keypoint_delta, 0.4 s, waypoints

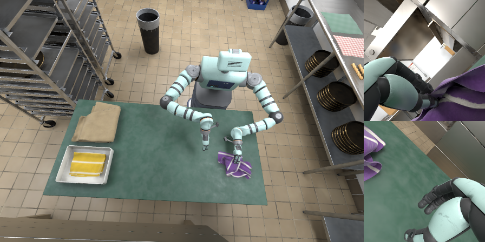R 226 1044 325, 8 100 -1, -7 0 -100, 36, tips 13 15 104, 18 63 105, 3 64 105. L 439 1091 221, -2 68 -73, 2 73 68, 0, tips 13 -32 106, 19 -41 105, 5 -41 107. Base. Camera 1147, 6 90 43, 100 -7 0

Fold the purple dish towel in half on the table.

Rt500500500i500500500m500500500 L506474492493510512491512511t502476490i497514493m500509495 B500500500
